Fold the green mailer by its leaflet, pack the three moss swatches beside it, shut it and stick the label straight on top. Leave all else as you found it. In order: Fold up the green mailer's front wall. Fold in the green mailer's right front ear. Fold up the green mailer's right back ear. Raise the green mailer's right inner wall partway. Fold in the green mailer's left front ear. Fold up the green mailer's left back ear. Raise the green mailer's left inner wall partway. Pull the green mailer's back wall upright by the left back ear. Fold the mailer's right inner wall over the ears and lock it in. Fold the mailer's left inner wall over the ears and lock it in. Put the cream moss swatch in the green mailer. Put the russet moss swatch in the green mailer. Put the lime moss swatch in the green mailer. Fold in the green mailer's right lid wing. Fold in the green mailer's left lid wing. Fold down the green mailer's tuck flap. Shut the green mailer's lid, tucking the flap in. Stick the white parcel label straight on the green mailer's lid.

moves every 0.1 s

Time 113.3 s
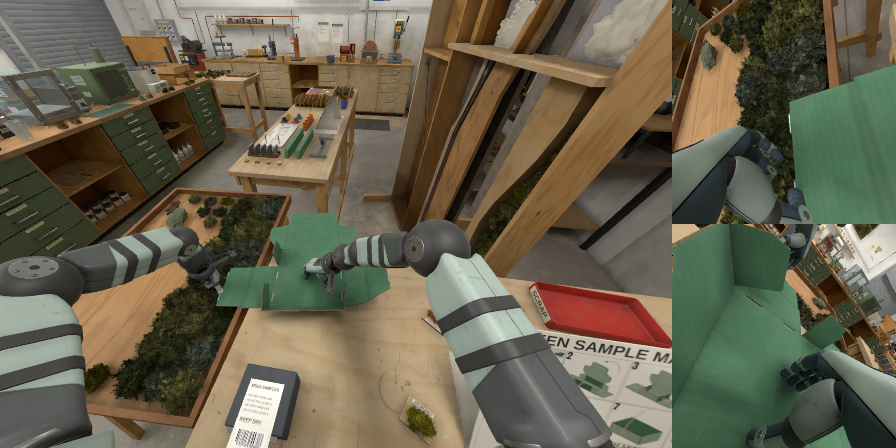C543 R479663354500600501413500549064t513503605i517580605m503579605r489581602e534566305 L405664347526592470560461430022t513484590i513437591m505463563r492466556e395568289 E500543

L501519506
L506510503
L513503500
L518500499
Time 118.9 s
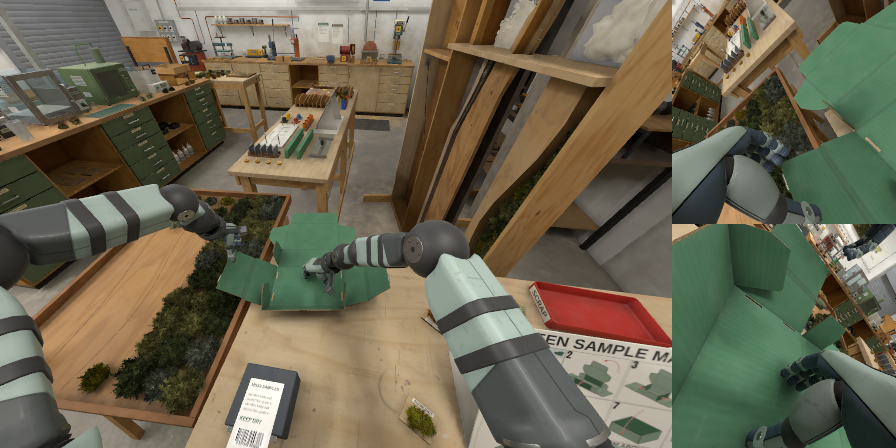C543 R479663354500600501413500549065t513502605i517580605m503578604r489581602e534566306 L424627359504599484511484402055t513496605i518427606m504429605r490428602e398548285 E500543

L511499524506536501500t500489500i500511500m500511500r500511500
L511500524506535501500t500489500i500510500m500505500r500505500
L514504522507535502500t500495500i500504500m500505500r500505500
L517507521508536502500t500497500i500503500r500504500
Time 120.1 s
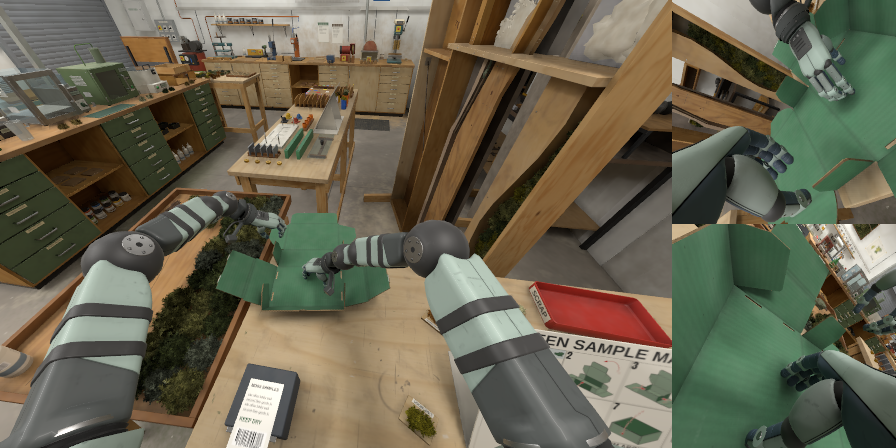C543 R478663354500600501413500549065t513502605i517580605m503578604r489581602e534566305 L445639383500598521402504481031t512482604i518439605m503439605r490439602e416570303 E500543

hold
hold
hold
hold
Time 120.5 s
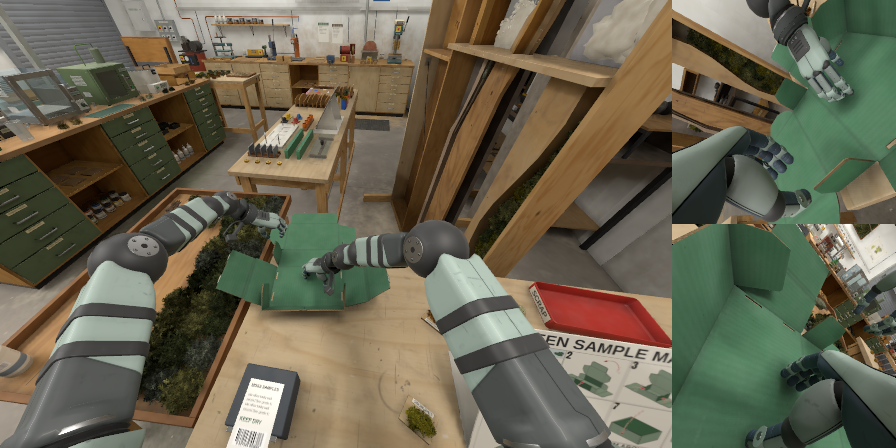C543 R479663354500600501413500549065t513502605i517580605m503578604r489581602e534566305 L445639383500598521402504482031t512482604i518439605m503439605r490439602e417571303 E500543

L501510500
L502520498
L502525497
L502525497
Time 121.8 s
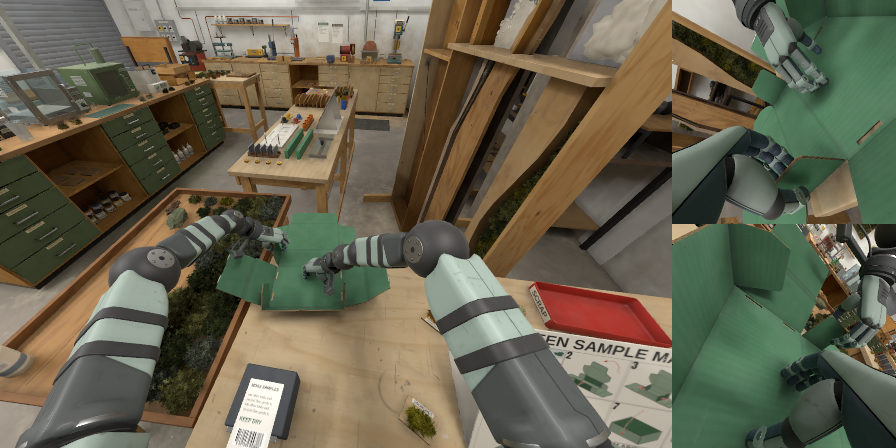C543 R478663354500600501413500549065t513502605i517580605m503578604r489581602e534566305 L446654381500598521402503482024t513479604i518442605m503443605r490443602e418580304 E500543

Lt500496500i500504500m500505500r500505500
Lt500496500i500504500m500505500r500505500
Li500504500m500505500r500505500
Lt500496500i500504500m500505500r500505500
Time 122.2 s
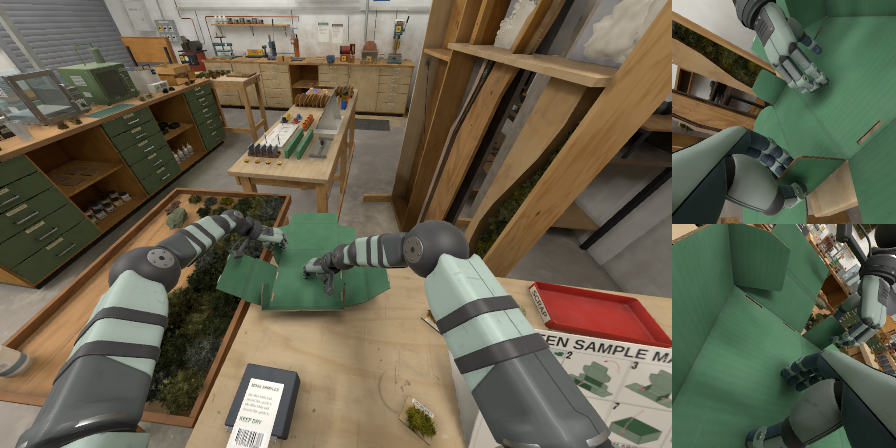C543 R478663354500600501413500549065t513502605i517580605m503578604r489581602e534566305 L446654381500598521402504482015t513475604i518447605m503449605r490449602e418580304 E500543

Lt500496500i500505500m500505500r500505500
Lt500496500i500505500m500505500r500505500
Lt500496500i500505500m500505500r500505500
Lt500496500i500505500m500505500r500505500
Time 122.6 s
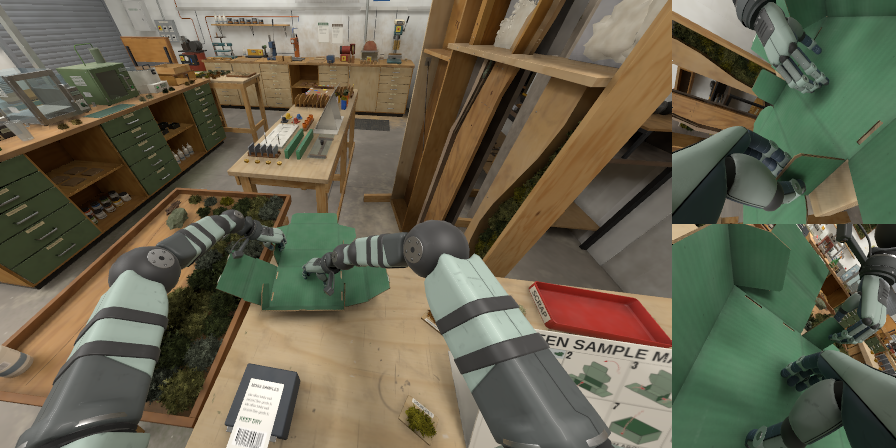C543 R478663354500600501413500549065t513502605i517580605m503578604r489581602e534566305 L446654381500598521402504482005t513471605i518452605m503455605r490454603e418580304 E500543

Lt500501500i500505500r500500499
Lt500497499i500503500m500501499r500502499
Lt501486495i500505497m500503498r500503499
Lt503476491i499509495m500505497r500503499
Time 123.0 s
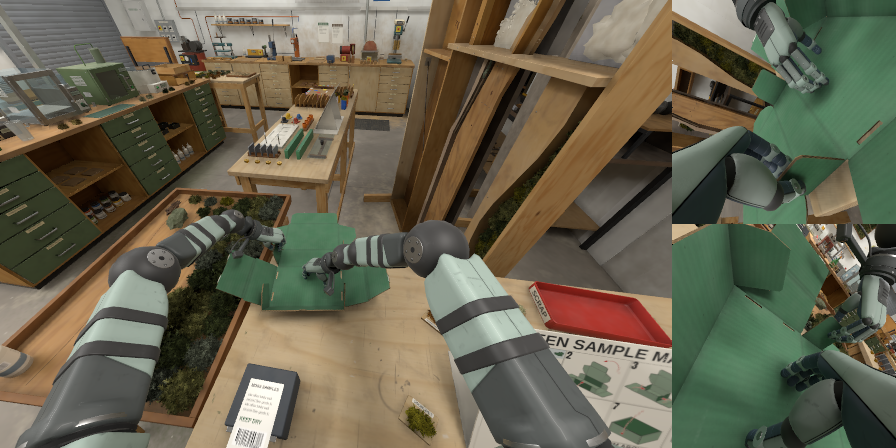C543 R478663354500600501413500549065t513502605i517580605m503578604r489581602e534566305 L446654381500598521402503482001t512471605i518458605m503457605r489455603e418580304 E500543

Lt504471486i499512493m501508495r501505498
Lt504473487i499509495r501506497
Li500510495m501509495
hold
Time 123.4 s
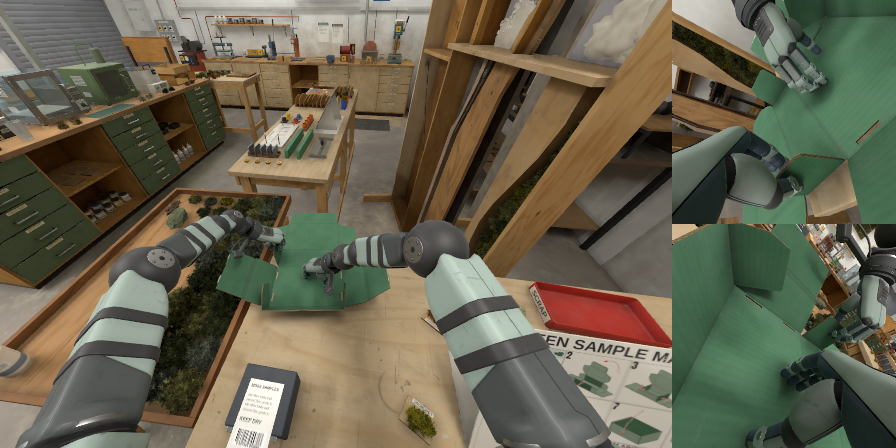C543 R479663354500600501413500549065t513502605i517580605m503578604r489581602e534566305 L446654381500598521402503482000t512469604i515459603m504457605r489455602e418580304 E500543

hold
L502495495
L503490488500500500500
L504488481
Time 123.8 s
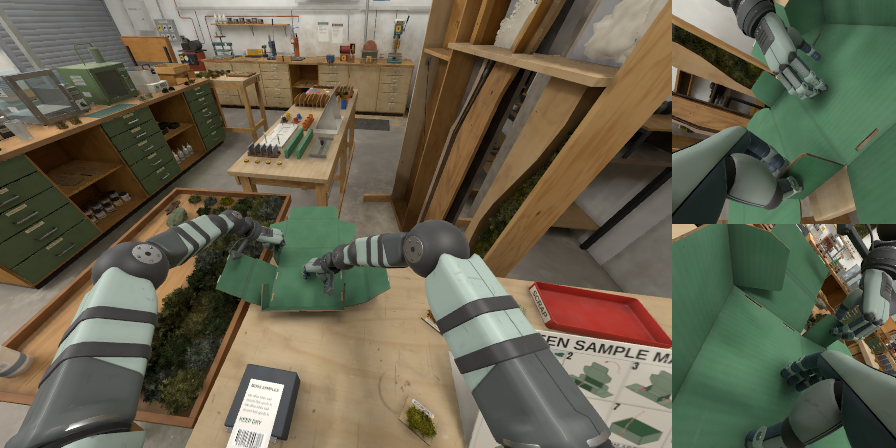C543 R478663354500600500413500549065t513501605i518580605m503578604r489581602e534566305 L446652378500598521402503483000t511469604i515459603m504457605r489455602e415575303 E500543

L504489478500501500500e480478489
L506492475500501500500
L508493475501501500500
L510498474501501500500
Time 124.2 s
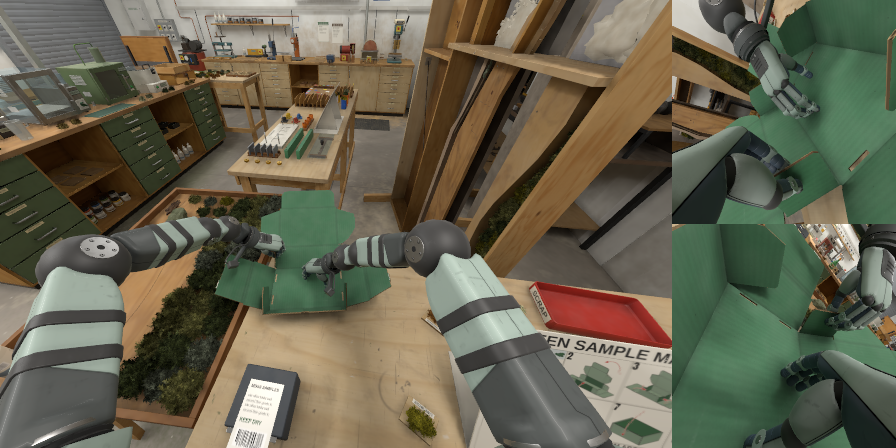C543 R479663354499600501412499548068t512498604i518580605m504577604r489581602e534566305 L448650369499597523401503484000t510469604i515459603m504458605r489457602e408567298 E500543

L511503475501502500500
L512506478501502500500t507473487i502511494m500507497r501503499
L511509481501501500500
L510510485500501500500i501514493
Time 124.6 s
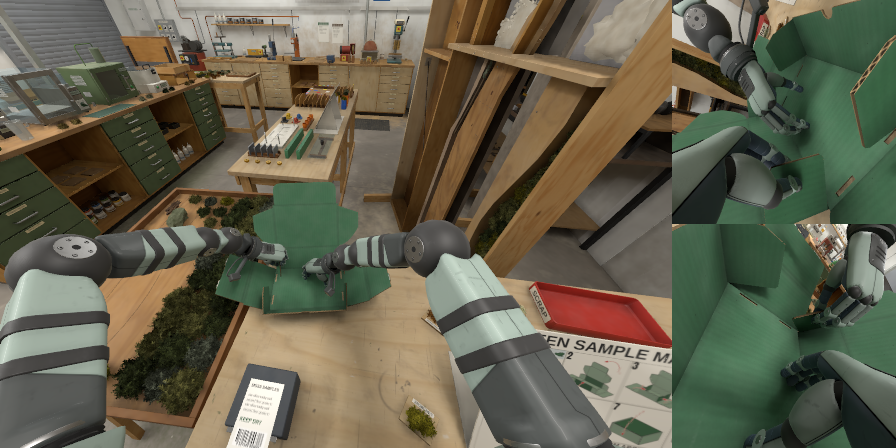C543 R479663354499600501412499548068t512498604i518580605m504578604r489581602e534566305 L451652361499596527401503486000t511468604i516456605m503459605r490459601e404564296 E500543

L509510489
L507509492500501500500
L505509494t504475488i498514493m501504498
L504509495500501500500
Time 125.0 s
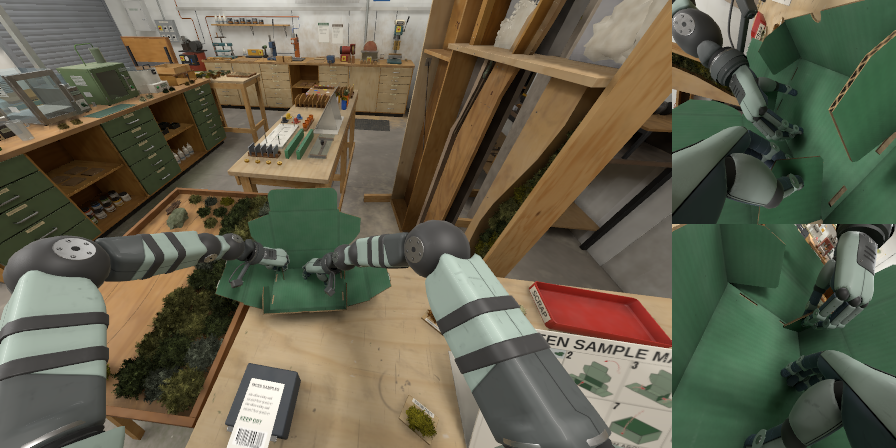C543 R479663354500600501412499548068t512498604i518581605m504578604r489581602e535567306 L452654360499596528401503486000t513467604i516455605m503459604r490460601e404564296 E500543

L503509496i499516492
L502508497t504477489i502518491m500505497
hold
hold
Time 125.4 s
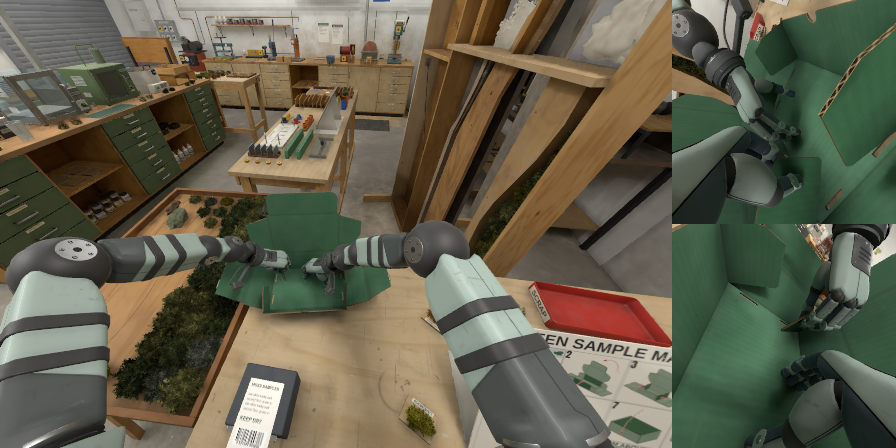C543 R479663354500600501412499548068t512498604i518581605m504578604r489581602e534567306 L453655359499596529401503486000t514466604i517455605m503460604r490460601e403565296 E500543

hold
L502506497500501500500t502477489i499518491m501503499
L502507496501501500500
L502508495502500500500
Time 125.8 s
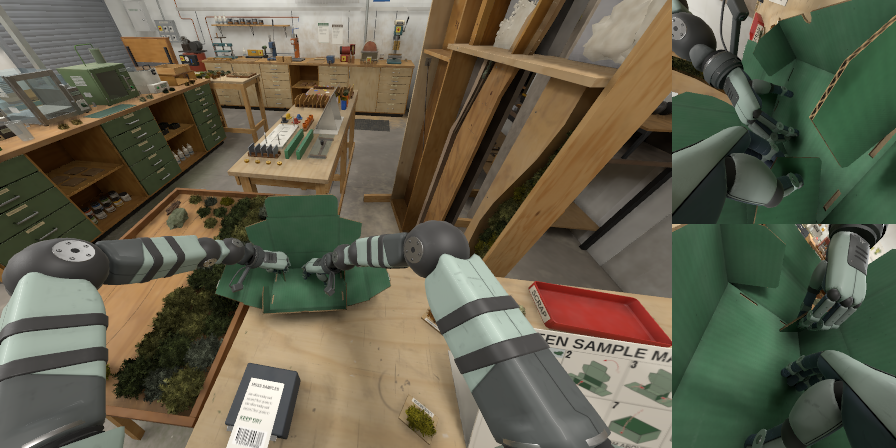C543 R479663354500600501412499548068t512498604i517581605m504578604r489581602e534567306 L453655359500595531401504487000t514466604i517455605m503459604r490460601e403565296 E500543

L502509496
L502513497500501500500
L502518498
L501523498t501478489i499519490
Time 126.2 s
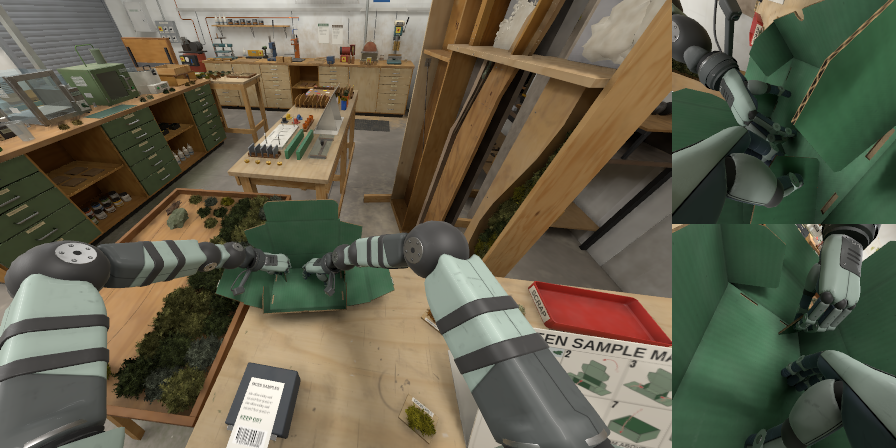C543 R479664355500600501413499548068t511499604i517581605m504579604r489581602e534567307 L453657359500594534401505487000t515466603i517455605m503460604r490460601e402567296 E500543

L500527498t502476488i500515493m501505497
L500529498
L499529497
L499528497
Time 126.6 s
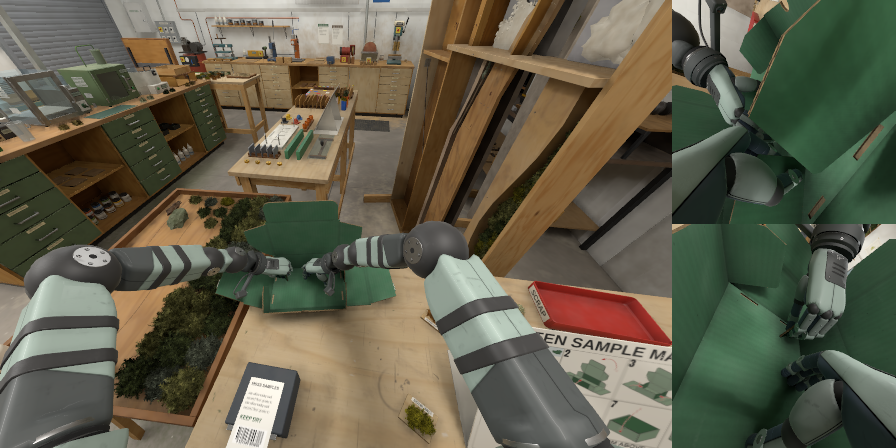C543 R478664355500600501413499549068t511499604i517581605m504579604r489581602e534567307 L453662359501594534401506487000t517462602i514454605m504459604r490460601e403570297 E500543

L498527497497500502500
L498524497
hold
hold
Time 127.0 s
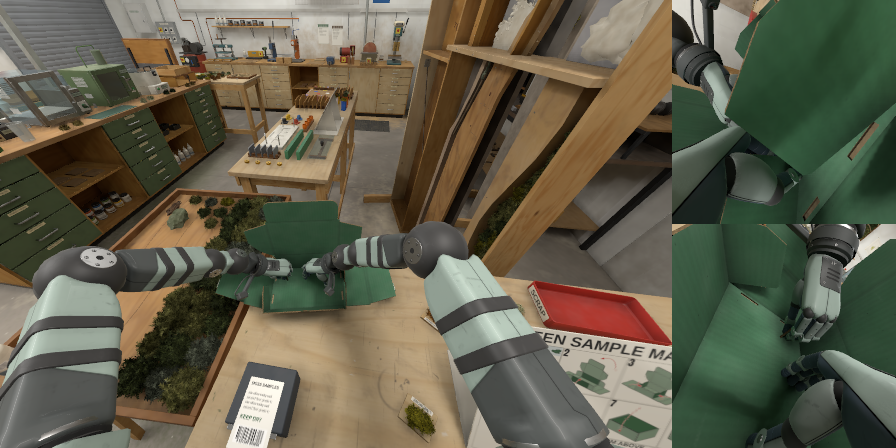C543 R478664355500600501413500549068t511500604i517581605m503579604r489581602e534567307 L453664360501594534401505487000t518461602i514454605m504459604r490460601e404572298 E500543

R506506497
R506492496
R506478499
R507466503501499501500t501499500
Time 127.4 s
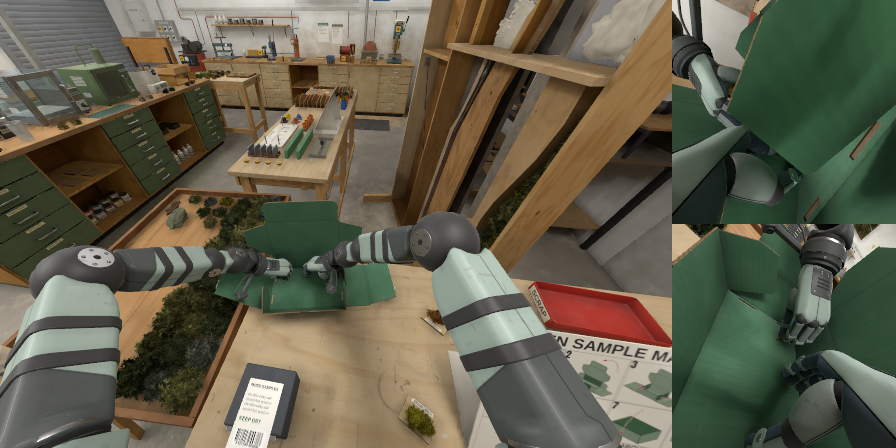C543 R480657353500600500413500549069t512499605i517581605m503581605r489581602e535562305 L453663359501594534401505487000t518462602i514454605m504459604r490460601e403571297 E500543

R511465504504495500500
R509478504504494500500
R505492503502497500500
hold
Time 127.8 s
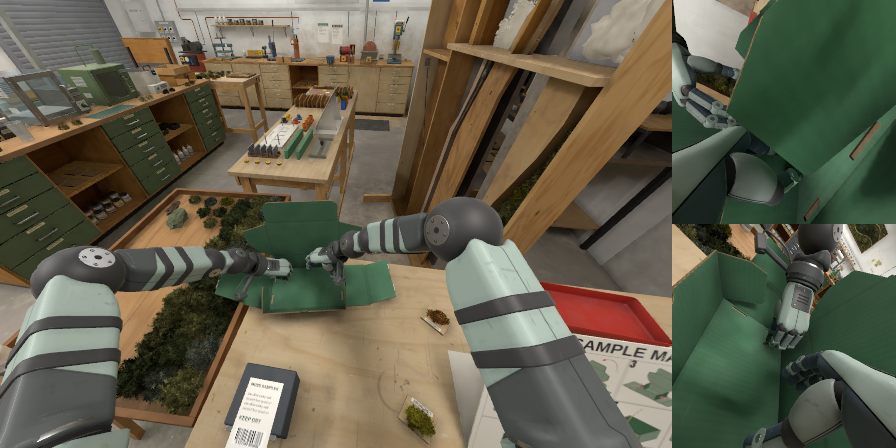C543 R483650354500600505410498544069t513498605i517581605m503580605r489581602e538554304 L453663359501594534401505487000t518462602i514454605m504459604r490460601e403571297 E500543

hold
L500501501500500500500
hold
hold
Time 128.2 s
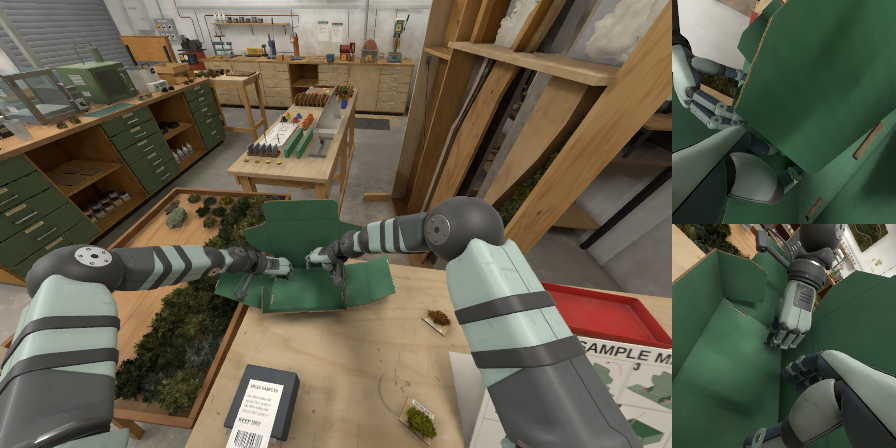C543 R483650353500600504410498544069t513498605i517581605m503580605r489581602e538553302 L454663358501594534401506487000t519461602i514453605m504459604r490460601e403570295 E500543

hold
hold
hold
L500503498
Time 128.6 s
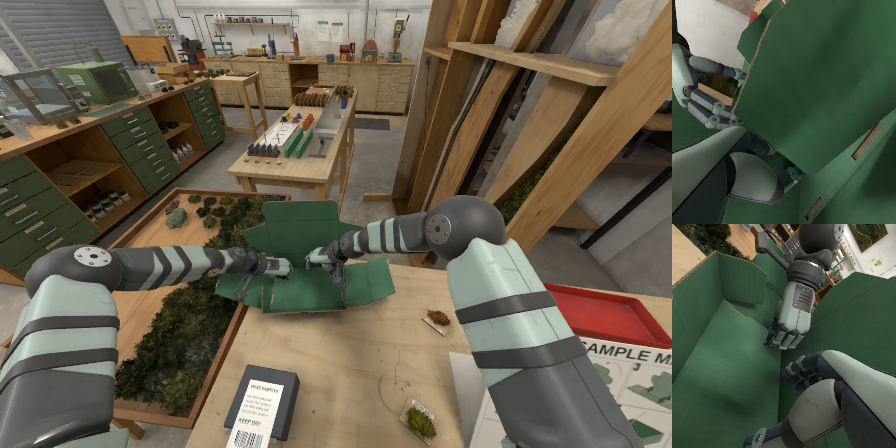C543 R483650353500600504410498544069t513498605i517581605m503580605r489581602e538553302 L454663358501594534401506487000t519461602i514453605m504459604r490460601e403570295 E500543

hold
R498506497498502500500 L498511495499500501500t497482490m500507496
R494513495497505500500 L496520490497500502500
R499503497500501500500 L494523489
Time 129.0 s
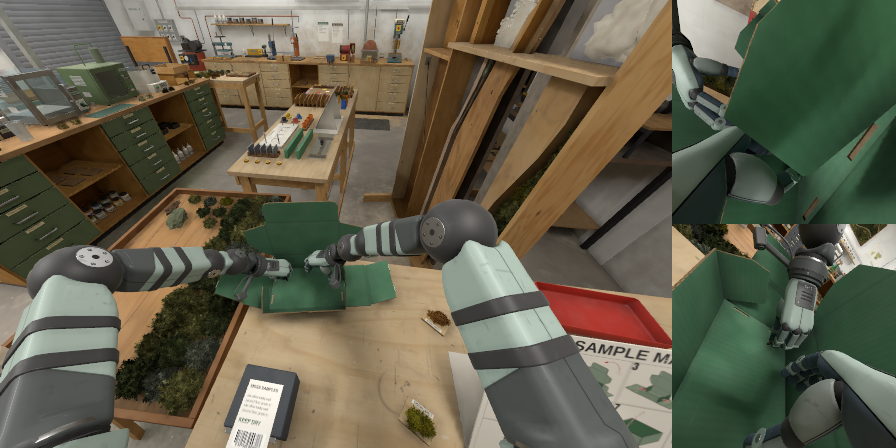C543 R481653352500600502412499547069t513498605i517581605m503580605r489581602e536555303 L453663358501594535401505487000t517461601i513453605m502459604r490460601e403571296 E500543

R510483504506493500500 L495522490
R520471509511487500500
R524472509512485499500 L496522491
R524481509510487499500
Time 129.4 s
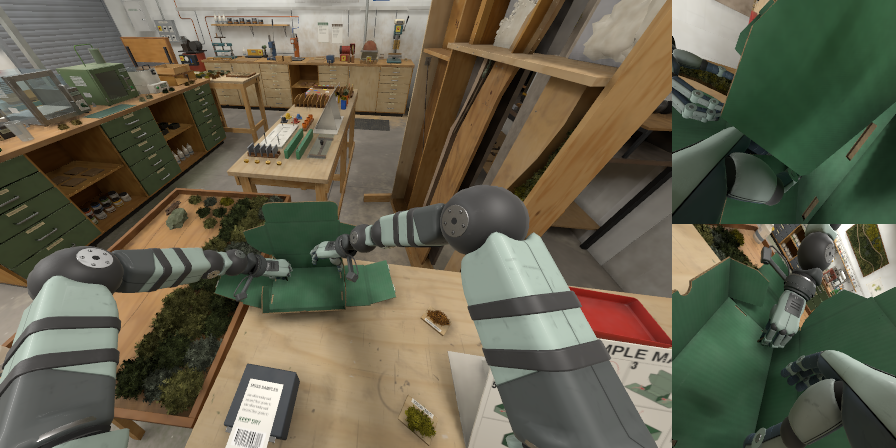C543 R489642356499599517405494530069t513498605i517581605m503580605r489581602e541548301 L453663359501594535401506487000t517461601i513453605m502459604r490460600e402571296 E500543

R520491507508489499500
R516504505507490498500
R514514503507491498500
R510524503505494498500
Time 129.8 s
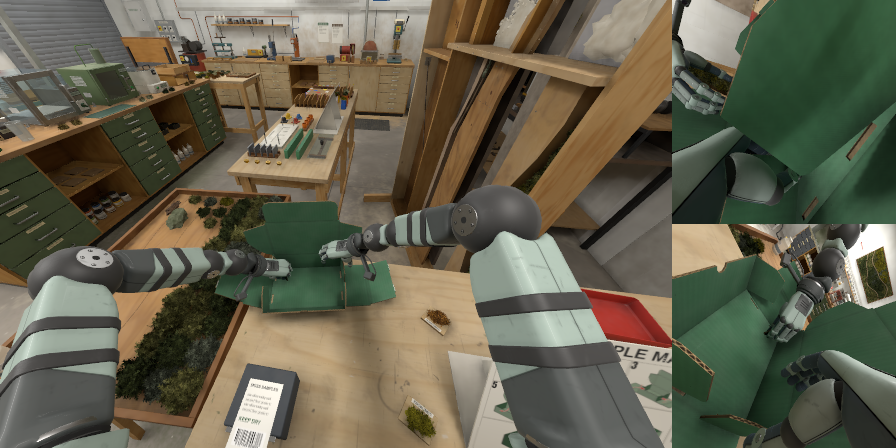C543 R496644358498596527401494516069t513498605i517581605m503580605r489581602e545549302 L453663359501594535401506487000t517461601i513453605m502459604r490460600e403571296 E500543

R506531503
R498525502
R490512501500500500500
R484502502
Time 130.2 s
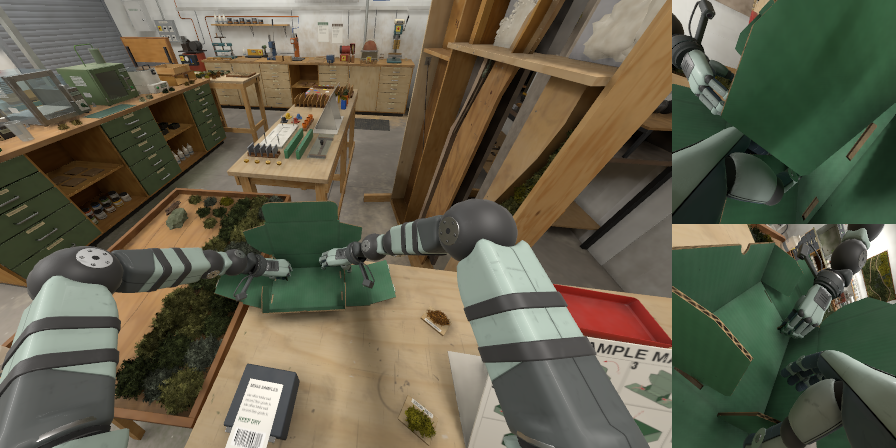C543 R494652359499596528401494515069t513498605i517581605m503580605r489581602e544556304 L453663358501594535401506487000t517461601i513453605m502459604r490460600e402571296 E500543

R484501502
R484501501
R483501501
R491500500
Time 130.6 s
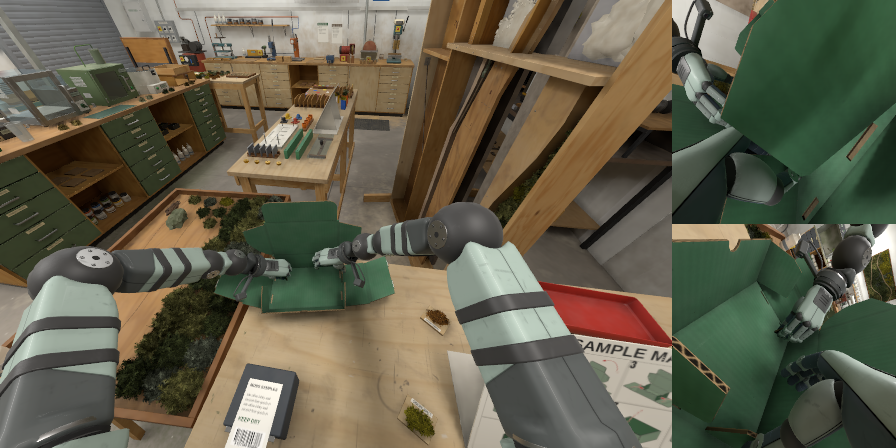C543 R489653359500596528401495515076t513491603i517581605m503580605r489581602e539557305 L452663359501594535401506487000t517461601i513453605m502459604r490460600e402571296 E500543

R503498500t500508502
R511497500t500509502
R516496499t500509502
R513497499t500504500
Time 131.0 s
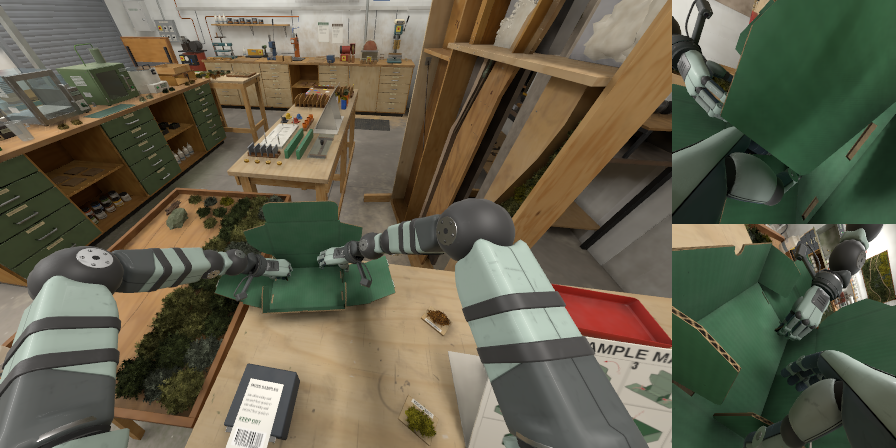C543 R494651359499596528401494515067t513500605i517581605m503580605r489581602e543555304 L453663358501594535401506487000t517461601i513453605m502459604r490460600e403571296 E500543

R507499500t500499500
Rt500497499
hold
hold
hold
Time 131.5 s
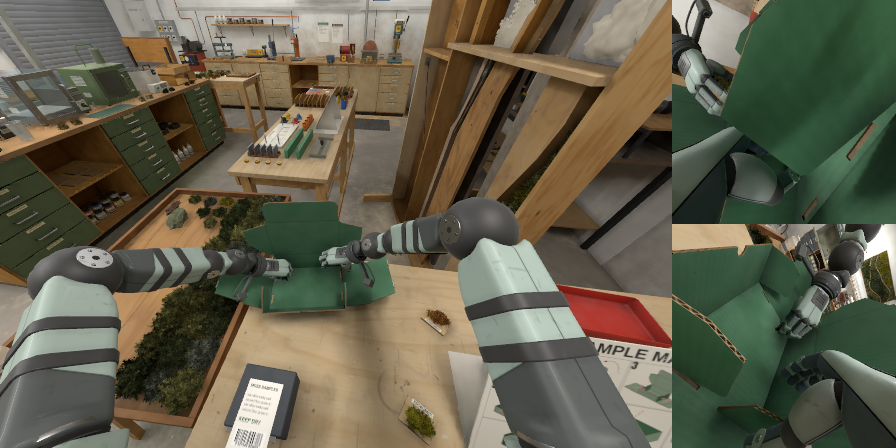C543 R495651359499596528401494515069t513498604i517581605m503580605r489581602e544555304 L453663359501594535401506487000t517461601i513453605m502459604r490460600e403571296 E500543

R499501501
R499502502
R499502502
hold
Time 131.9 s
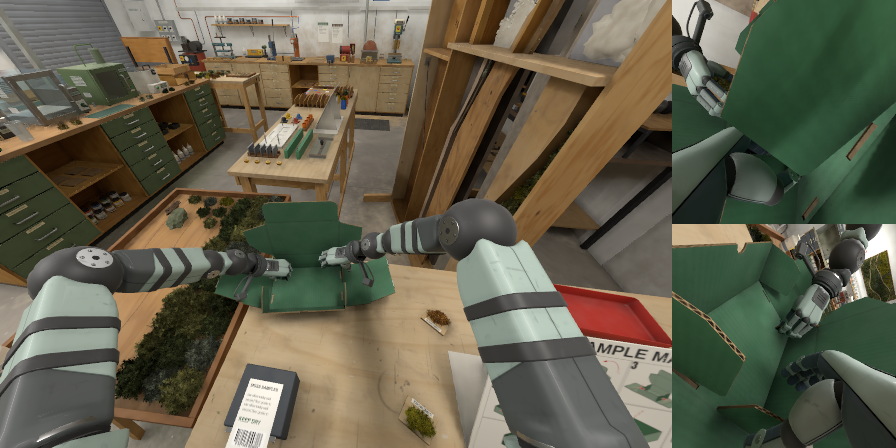C543 R495651359499596528401494515070t513498604i517581605m503580605r489581602e543556304 L453663359501594535401506487000t517461601i513453605m502459604r490460600e403571296 E500543

hold
R503487500498503501500
R507474498496505502500
R511469496495507502500
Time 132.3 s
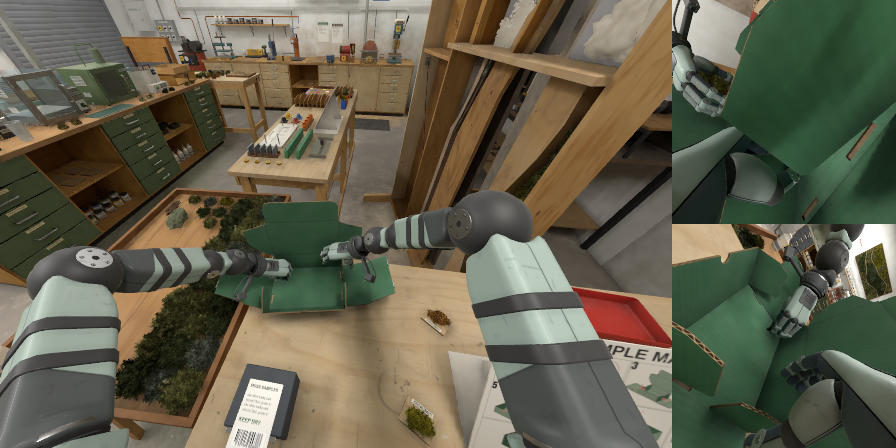C543 R497645358498597524402493520070t513498604i517581605m503580605r489581602e545551303 L453663358501594535401506487000t517461601i513453605m502459604r490460600e403571296 E500543

R513473493495508501500t500499500i500501500m500501500r500501500
R515478489493516502500t500495500i500505500m500505500r500505500
R517482485491524503500t500492499i500508499m500508500r500508500
R520485481491529503500t500493499m500508500r500507500e513472483
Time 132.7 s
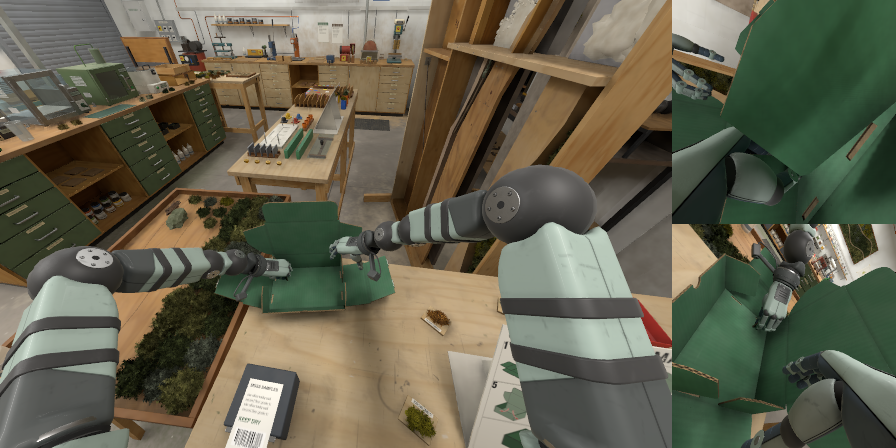C543 R504636353500599514411494546080t513492604i517587605m503587605r489587602e549540297 L453663359501594535401506487000t517461601i513453605m502459604r490460600e402571296 E500543

R522487479491529502500
R523488478490529502500
R522490480491529503500
R523492482494529502500
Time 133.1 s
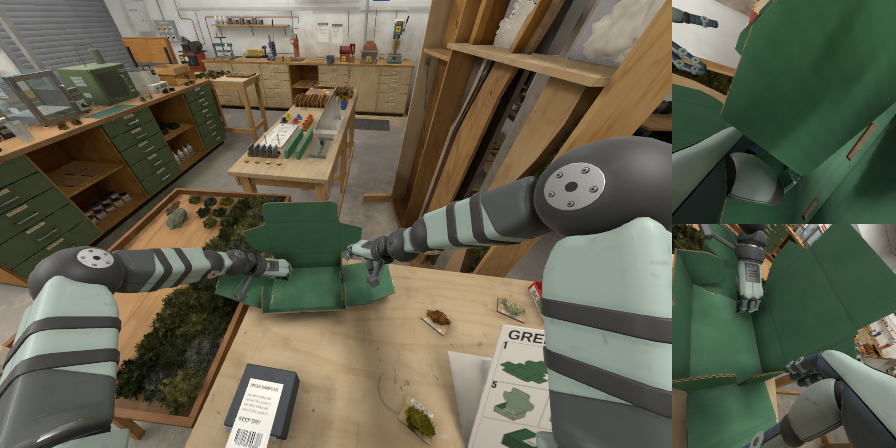C543 R514631344500600501439499579080t513489603i517589604m503590605r489590602e553529289 L453664359501594535401506487000t517461601i513453605m502459604r490460600e403571296 E500543

R524494484498528501500
R524495486500527500500
R525496488500527500500
R526498488499528500500
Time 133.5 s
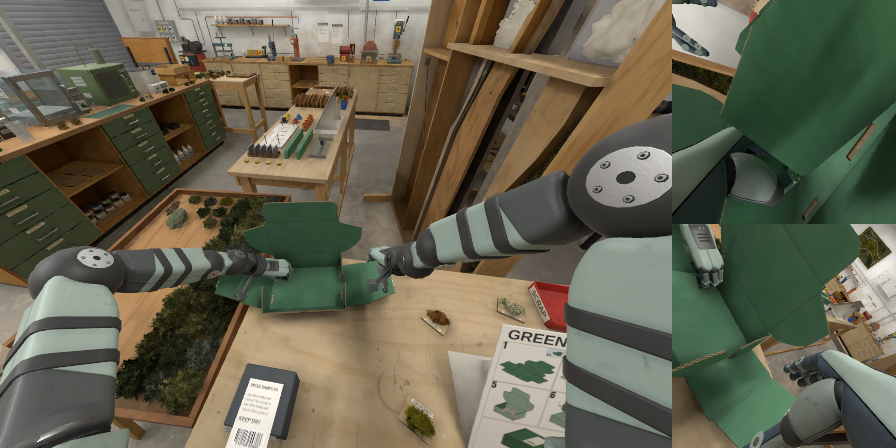C543 R524629338500600501475499597080t513489603i517589604m503590605r489590602e552522283 L453664359501594535401506487000t517461601i513453605m502459604r490460600e403571297 E500543

R527500488499528501500
R529504488499526505500
R531509489500523510500
R531514489500522513500
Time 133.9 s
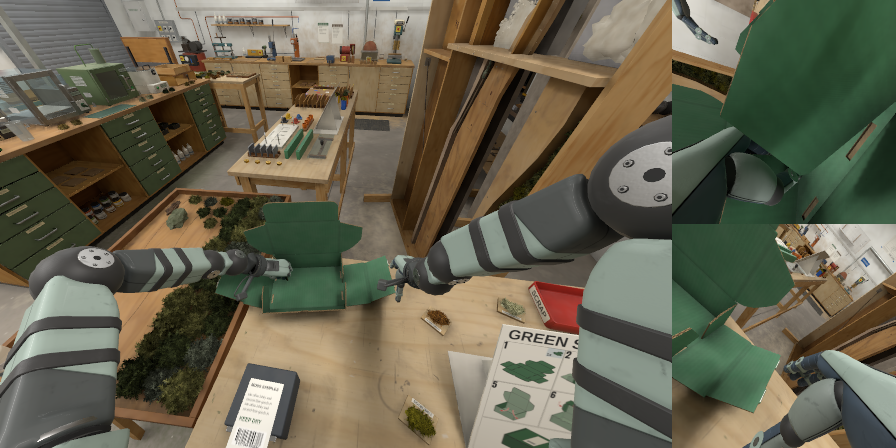C543 R537631333490599502511500599080t513489603i517589604m503590605r489590602e554521281 L453664359501594535401506487000t517461601i513453605m502459604r490460600e403571297 E500543

R528519491500520513500
R520523494500513508500
R512526496
R505528498
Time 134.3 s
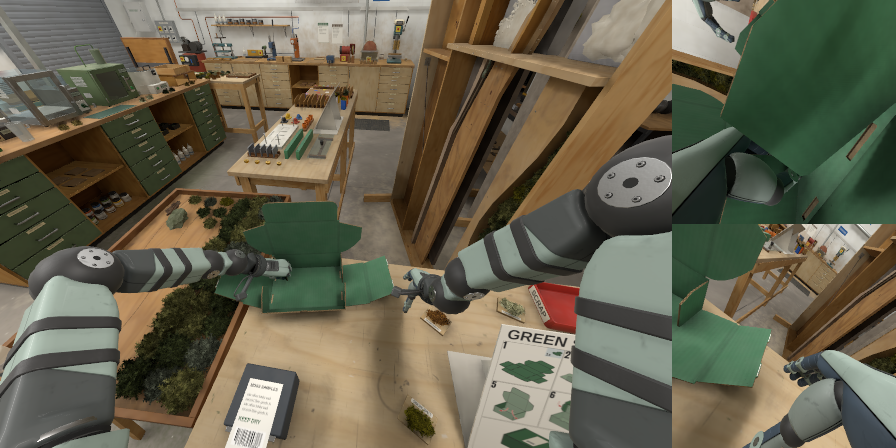C543 R544641330480598504527502596080t513489603i517589604m503590605r489590602e562527286 L453664359501594535401506487000t517461601i513453605m502459604r490460600e402571297 E500543

R502529500
R501519500
R500507501
hold
hold
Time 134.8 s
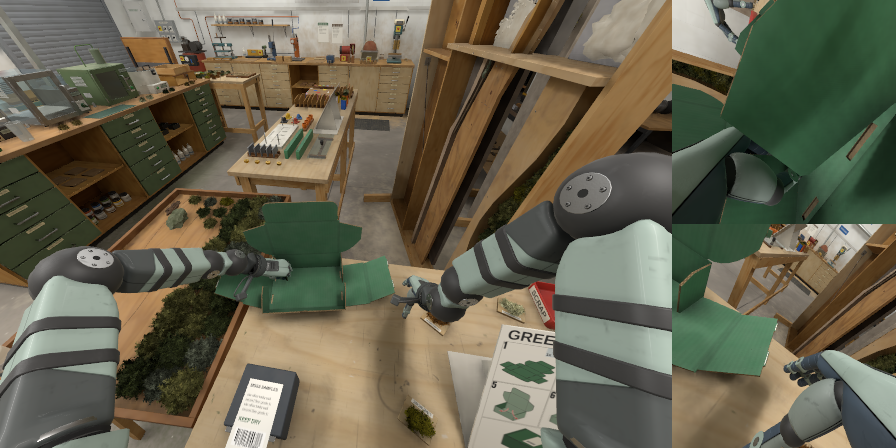C543 R544647330481598504526501596080t513489603i517589604m503590605r489590602e562533292 L453664359501594535401506487000t517461601i513453605m502459604r490460600e402571296 E500543

R499500500
hold
hold
R498500501
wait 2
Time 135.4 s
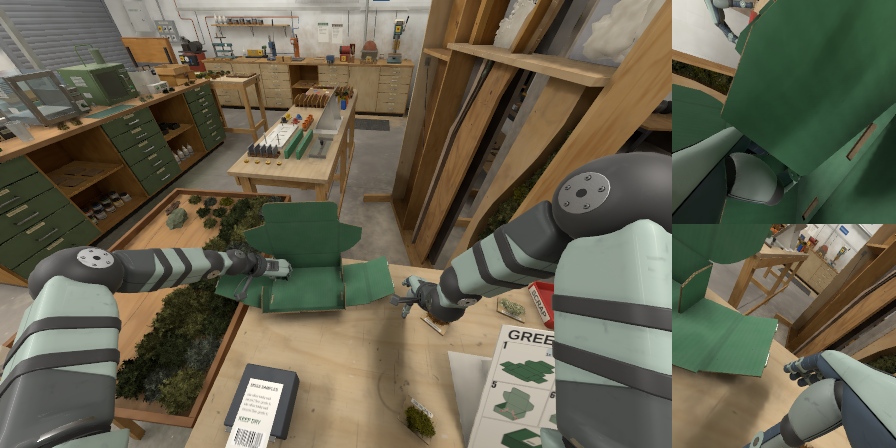C543 R544647330481598504526501596080t513489603i517589604m503590605r489590602e562533292 L453664359501594535401506487000t517461601i513453605m502459604r490460600e402571297 E500543

hold
R494515501
R488527501
R480521501500500504500
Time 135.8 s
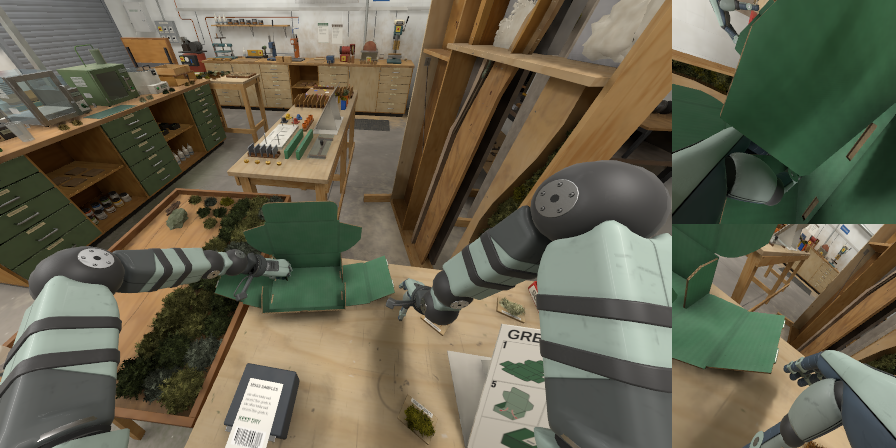C543 R541653330481598504526502596080t513489603i517589604m503590605r489590602e559538296 L453664359501594535401506487000t517461601i513453605m502459604r490460600e402571297 E500543

R475504501500500508500
R479492500501499510500
R486486499501498512500
R490484499501498513500i501500500
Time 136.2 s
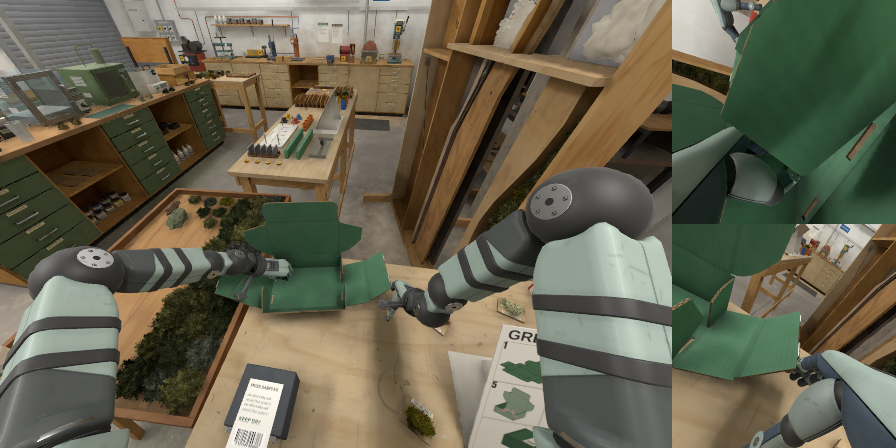C543 R533651330467594504525504597080t513489603i517589604m503590605r489590602e563539295 L453664359501594535401506487000t517461601i513453605m502459604r490460600e403571296 E500543

R490484499502497512500
R483484499503496512500
R474485499504496512500
R469494499502498508500
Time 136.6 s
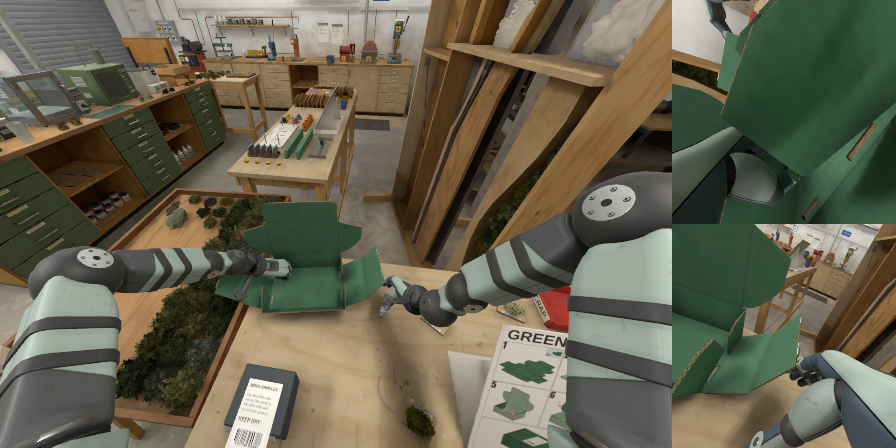C543 R525644329451587506519504598080t513489603i518588605m503590605r489590602e572539292 L453664359501594535401506487000t517461601i513453605m502459604r490460600e402571297 E500543

R467505499501499503500
R471511499503498501500i500502499
R476512499506498500500
R480509499506499497500
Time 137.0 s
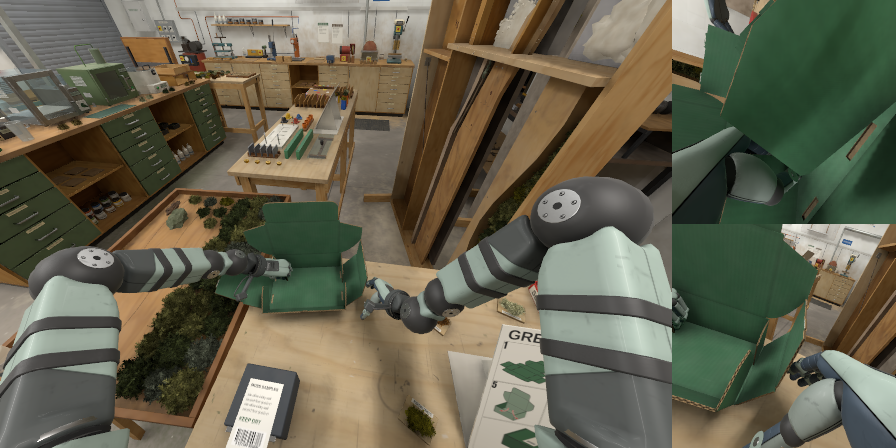C543 R514647329448585509517500599080t513489603i517588604m503590605r489590602e564544298 L453664359501594535401506487000t517461601i513453605m502459604r490460600e403571297 E500543

R480504499505499494500
R480501499505500491500i502502499
R481499499505501489500
R483499500504501491500
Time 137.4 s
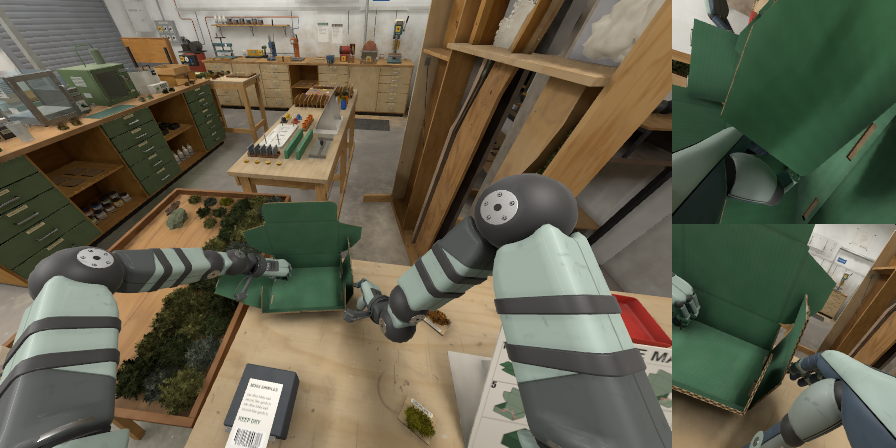C543 R507648328458589516517491598080t513489603i517589604m503590605r489590602e546543299 L453664359501594535401506487000t517461601i513453605m502459604r490460600e402571296 E500543

R487498501503501493500i502502499
R493499501i503502499
hold
hold
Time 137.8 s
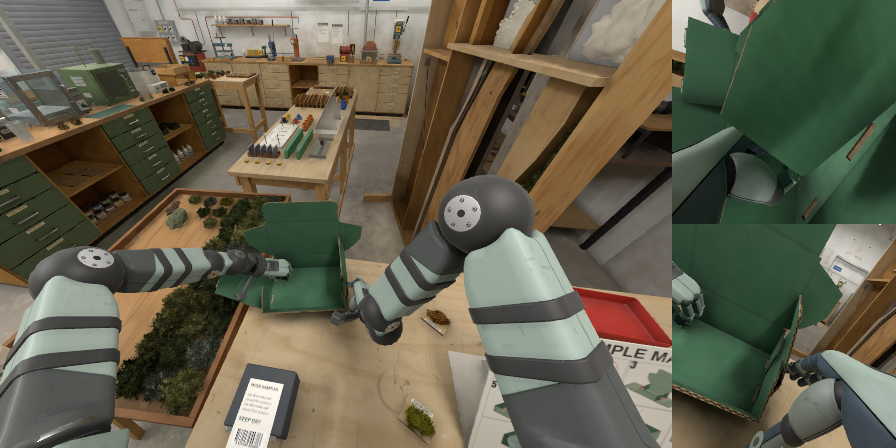C543 R504648328464591519518487598080t513489603i517588604m503590605r489590602e537543298 L453664359501594535401506487000t517461601i513453605m502459604r490460600e403571297 E500543

hold
R497502502501503495500t500501501i501501500m500499500r500499500
R495504503502507490500i501499501m500498500r500498500e469512499
R493504504503509488500t500503501i500498501m500499500r500498500e469518500
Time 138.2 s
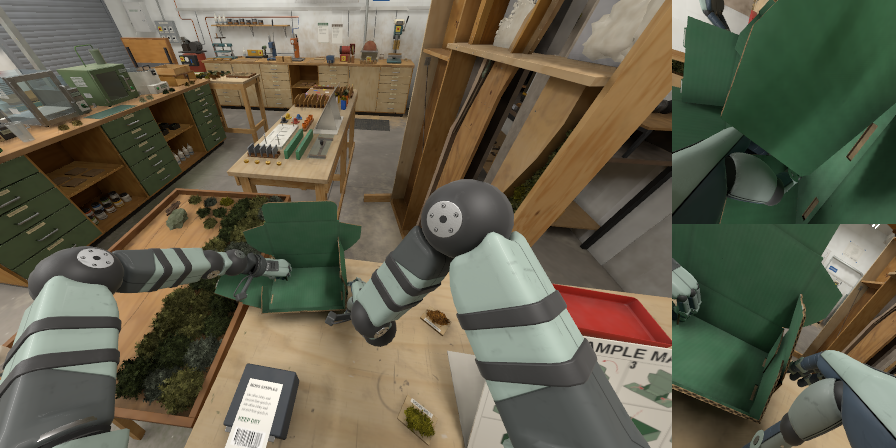C543 R503649329471593521521484597080t513490603i517589604m503589605r489589602e530545298 L453664359501594535401506487000t517461601i513453605m502459604r490460600e402571297 E500543

R494504505503509488500t500510502i500493502m500497500r500497500e475520501
R495505505503509488500t500521503i500487503m500494500r500498500e478521501
R496504506502509490500t500523503i501485503m500492501r500497500e484520502
R497502508497507494500t500520501i501487501m500492500r500495500e502508504
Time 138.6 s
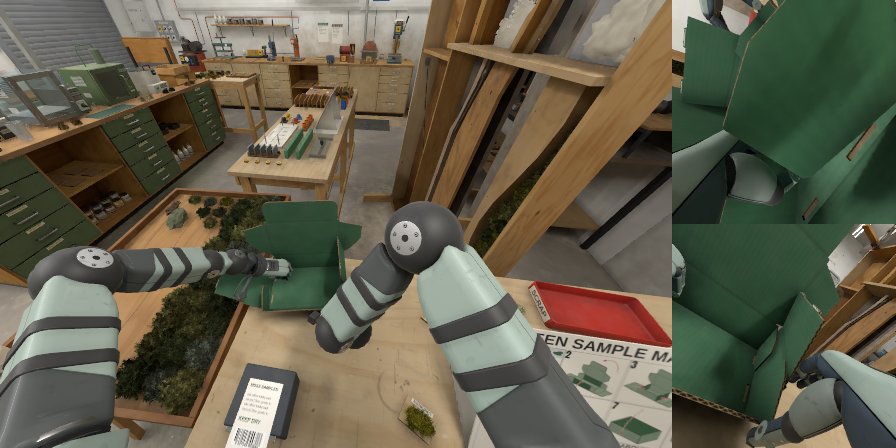C543 R503650331489595528530476592061t513507607i515579607m503583606r489586602e522553299 L453663359501594535401506487000t517461601i513453605m502459604r490460600e402571297 E500543

R498499510492504499500t501512500i502492500r500494500
R500497513490502502500t501514499i501492500m500496500
R500497515489501503500t501510499i501496499
R499496519490501503500t501510497i501494497m500493500r500496500
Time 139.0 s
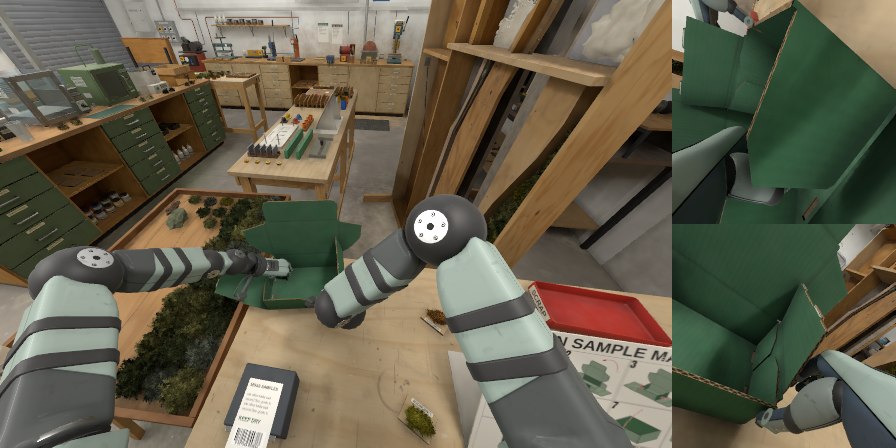C543 R502649335489598516535488593036t513521607i516563609m503577606r490580602e531550301 L453663359501594535401506487000t517461601i513453605m502459604r490460600e402571297 E500543

R498496521491500503500t501523491i502478493m500472497r500493500
R498497516t501517494i502483494m500475498r500491500
R497497509498500502500t502512496i501487496m501484498r500490500
Rt502509497i501490497m501497500r500489500
